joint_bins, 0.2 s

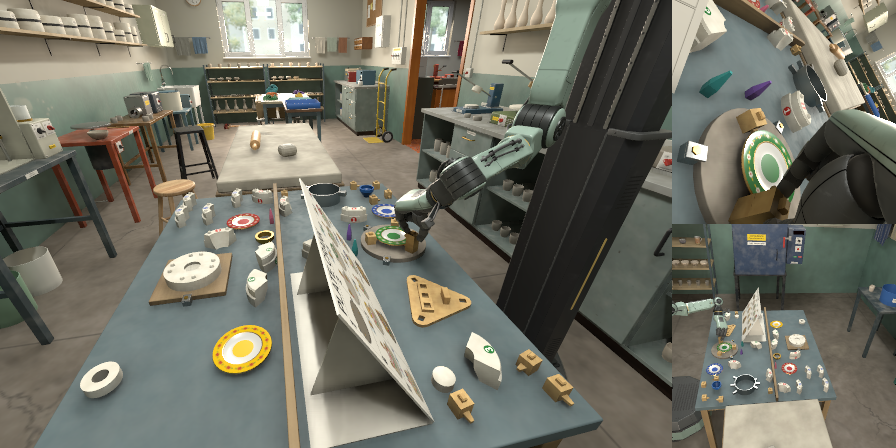R joints -28 3 83 -42 -104 81, 440 38 74, -27 -22 -94, 46 -89 8, 12, tips 20 35 149, 20 78 150, 8 54 76, -13 51 68. Torso joints 834. Base. Camera 794 705 501, -17 -86 -48, -98 20 -1

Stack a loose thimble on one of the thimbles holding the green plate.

128 128 128 128 128 128 30 128 127 128 128 129 128 128 128 128 128 128 128 128 128 128 128
